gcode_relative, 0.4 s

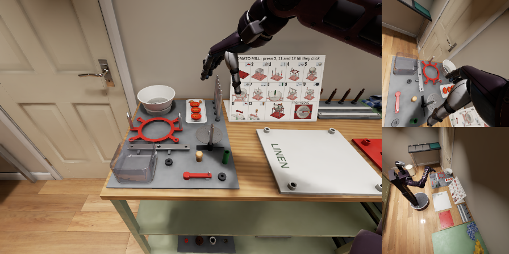R 481 -179 342, 0 0 -100, 87 50 0, 81, tips 13 -10 103, 18 89 104, 3 90 105, -11 90 102, -24 88 86. Base. Head -14 41. Camera 133 -22 530, 73 -18 -66, -24 -97 0

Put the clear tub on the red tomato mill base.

G91 G1 X5.5 Y31.1 Z-33.5 A1.7 B-1.1 C8.2 S62.4
M100 (thumb) 0.1 12.8 1.3
M100 (index) -0.1 -14.2 1.4
M100 (middle) 0.1 -13.0 0.0
M100 (ring) 0.1 -13.1 0.0
M100 (little) 0.0 -8.9 3.9
